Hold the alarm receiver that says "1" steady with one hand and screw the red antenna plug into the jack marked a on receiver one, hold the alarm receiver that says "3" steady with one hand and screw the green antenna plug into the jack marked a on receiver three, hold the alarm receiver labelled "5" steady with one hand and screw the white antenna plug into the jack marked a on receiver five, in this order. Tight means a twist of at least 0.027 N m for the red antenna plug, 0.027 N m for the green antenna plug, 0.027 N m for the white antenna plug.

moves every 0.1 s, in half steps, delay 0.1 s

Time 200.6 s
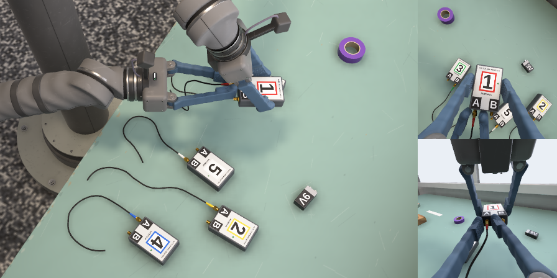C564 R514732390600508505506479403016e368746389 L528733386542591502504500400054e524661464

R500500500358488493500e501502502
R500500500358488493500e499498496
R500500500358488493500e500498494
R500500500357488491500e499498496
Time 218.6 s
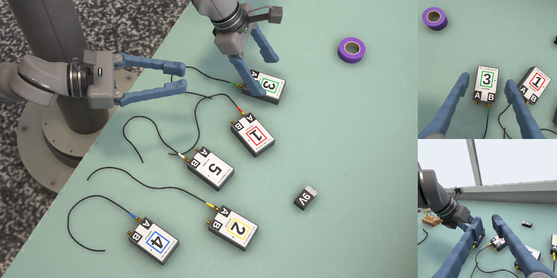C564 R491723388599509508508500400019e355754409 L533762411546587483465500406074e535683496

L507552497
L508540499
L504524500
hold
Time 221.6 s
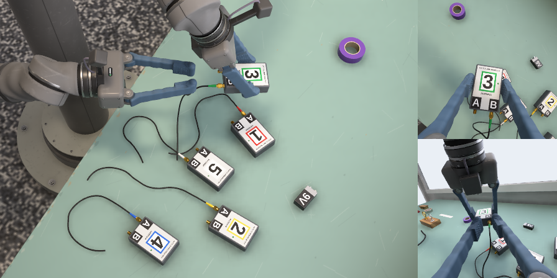C564 R495723388599509508508500400019e359754409 L521733394542590503507500400054e526662468

hold
R511508500500500500496
R522518502
R537528503502500499500
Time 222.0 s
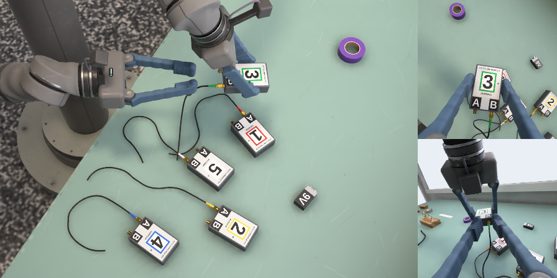C564 R497725388599509508508500400019e361754409 L521733394542590503507500400054e526662468

R545532504
R544532502
R540528504
R531524503
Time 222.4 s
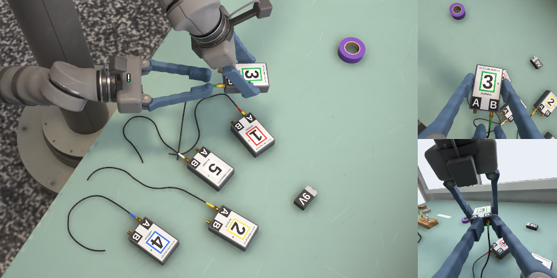C564 R504730389599508508508500400015e366754410 L521733394542590503507500400054e526662468

R524518501
R515510501
R509504501506502500500
R504500500546504504500
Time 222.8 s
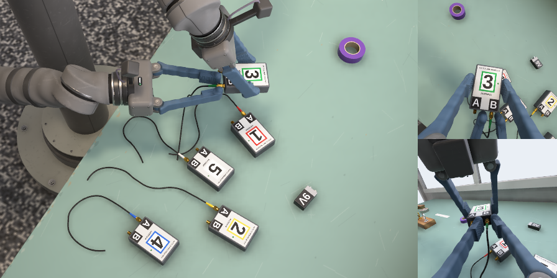C564 R507732389599508508508501400015e368754411 L521733394542590503507500400054e526662468

R503500501591508508500e539510579 L500498500
R502500499622510511500e554508601
R500502500633512511500
R500502500635512512500e549496584
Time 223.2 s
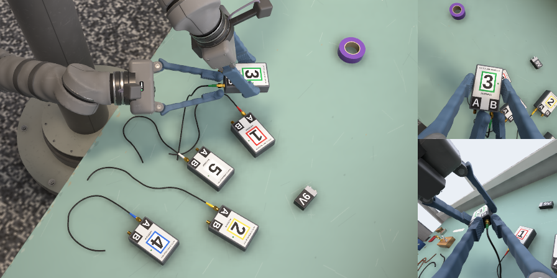C564 R508732389599508508502560420015e376755426 L521733394542590503507500400054e526662468

R500502500637510511500e533496554
R500500500635510512500e516496524
R500500500635512512500e504500505
R500500500635512512500e501500502 L500500500
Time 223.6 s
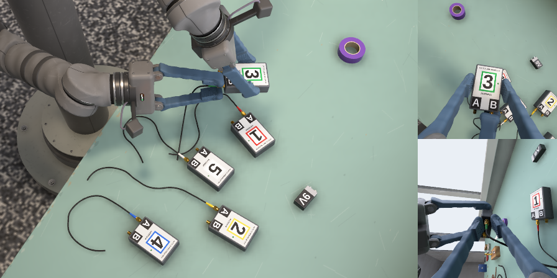C564 R508732389599508508494598481015e381755432 L521733394542590503507500400054e526662468

R500500500628510511500e504500505
R500500500591508508500e505498509
R500500500546504504500
hold
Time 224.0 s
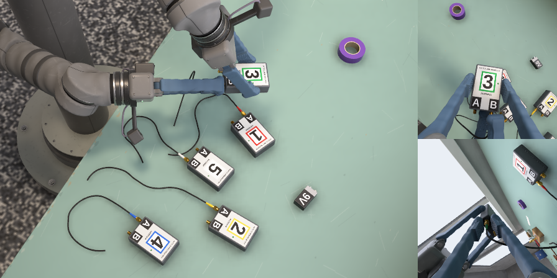C564 R508732389599508508489588547015e381754433 L521733394542590503507500400054e526662468

hold
R502500499500500500500
hold
R500500500500500500485
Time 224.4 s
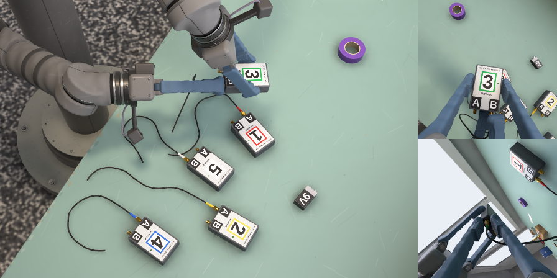C564 R508732389599508508489586550015e381754433 L521733394542590503507500400054e526662468

hold
hold
hold
hold
